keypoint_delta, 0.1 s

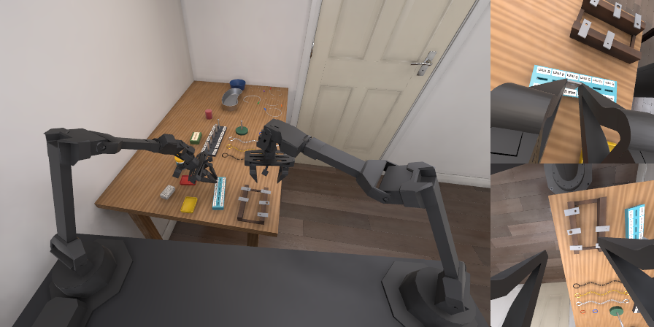R 74 541 472, 1 100 -1, -100 1 4, 66. L -125 661 573, 59 80 -8, -6 -5 -100, 16. Camera 730, 0 70 71, 100 0 0

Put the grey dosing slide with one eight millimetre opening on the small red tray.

R500500500500500500500500500 L500480523454521482458525473
